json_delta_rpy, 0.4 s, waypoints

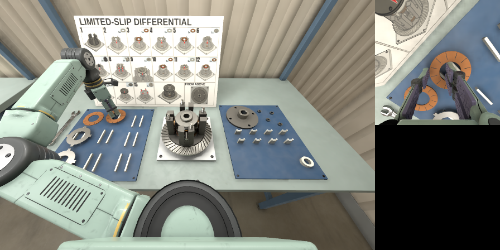R 687 376 28, 0 0 -100, -71 -70 0, 36. Base. Head 0 50. Camera 233 0 459, 64 0 -77, 0 -100 0

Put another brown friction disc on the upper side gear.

{"arm": {"position": {"x": 0.6, "y": 0.6, "z": 10.2}, "rotation": {"roll": 0.0, "pitch": 0.0, "yaw": 0.4}, "grip": 0.25}}
